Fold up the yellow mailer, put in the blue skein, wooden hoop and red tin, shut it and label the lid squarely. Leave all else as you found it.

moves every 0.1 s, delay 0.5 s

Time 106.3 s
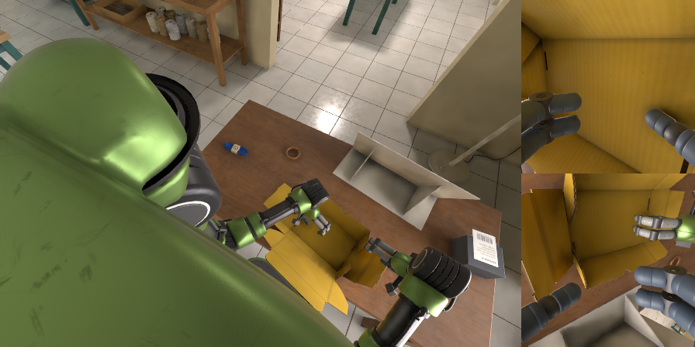C561 R592675283473584548432449552047t500467630i512531631m488531631e546652203 L558712313538581456446559560059t500545634i512469631m488468630e470652285

hold
R499498500 L499498500
R499493500e500493500 L499493499e500493500
R499485500e500485500 L499485499e500485500
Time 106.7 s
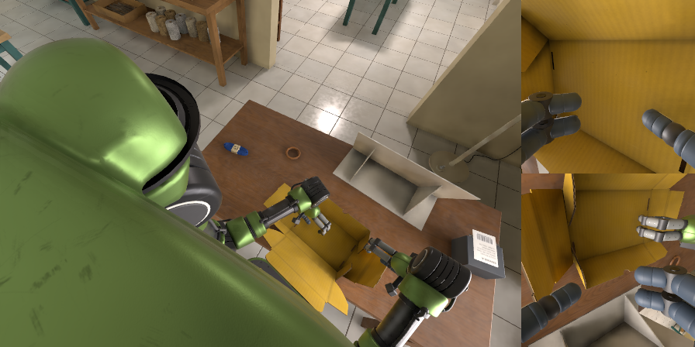C561 R592675283474584548432449552047t500467630i512531631m488531631e546652203 L558711313539581455446559560050t500536630i512469631m488468630e470652285

R499477499e500477500 L499476499e500477500
R499469499e501473502 L499469499e500473500
R499467499e502472502 L499466500e500471500
R500466499e502471502 L499466500e501471500
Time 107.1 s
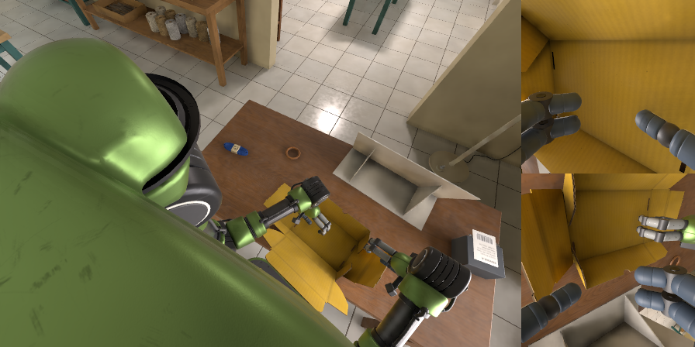C561 R592674283473584548432449552047t500467630i512531631m488531631e546652203 L558710313539581455446559560047t500533629i512469631m488468630e470652285

R500468499e501471501 L500468500e501471500
R500469499e501471501 L500469500e501471500
R499470500e500471500 L500471499e500471500
R499471500e500471500 L500472499e500471500
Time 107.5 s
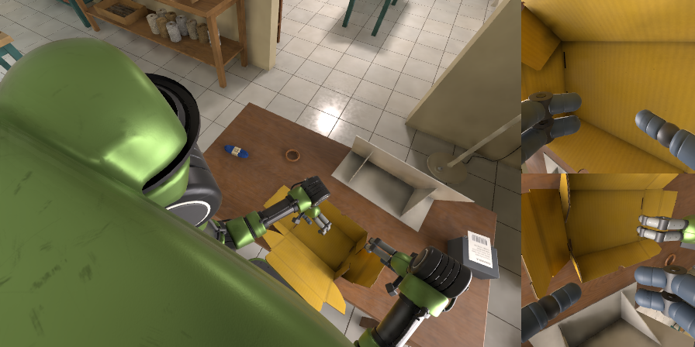C561 R591674283474584548432449552047t500467630i512531631m488531631e546652203 L558709313539581455446559560047t500533629i512469631m488468630e470652285

R499472500e500471500 L499472499e500471500
R499472499e500471500 L499472499e500471500
R499472499e500471500 L499472499e500471500
R499473499e499471499 L499473500e500471500
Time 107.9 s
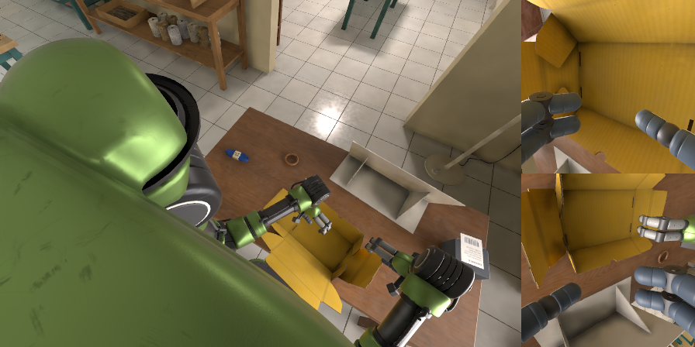C561 R592673283473584548432449552047t500467630i512531631m488531631e546652203 L558709313539581455446559560047t500533629i512469631m488468630e470652285

R499478499e498471498 L499478500e500471500
R499486499e499479498 L499485500e501479500
hold
R499497499
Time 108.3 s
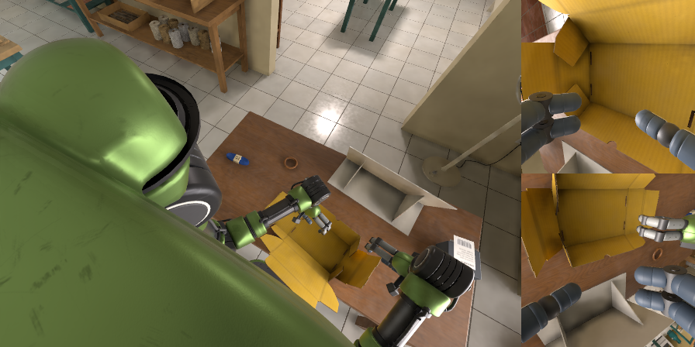C561 R592673283473584548432449552047t500467630i512531631m488531631e546652203 L558709313539581455446559560047t500533629i512469631m488468630e470652285

L500498499
hold
hold
hold
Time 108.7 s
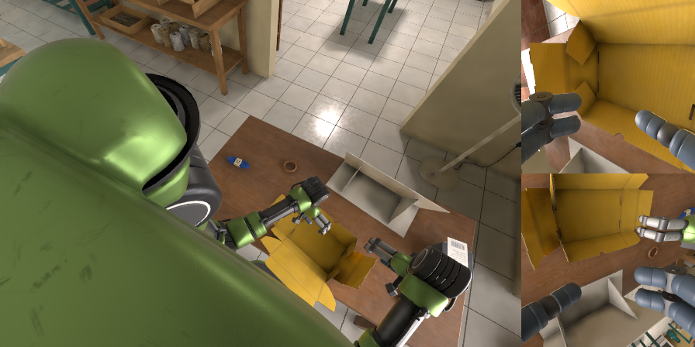C561 R592675283473584548432449552047t500467630i512531631m488531631e546652202 L558711313539581455446559560047t500533629i512469631m488468630e470652285

R497505501499500500500 L498503504501502499500
R494513503498500500500 L496508509503505498500
R488529508497500502500 L492517520506511497500
R483543512496500503500 L490524531509517495500
R478557516495501504500 L491532547509524494500
R475566519494501504500 L495536560507530493500
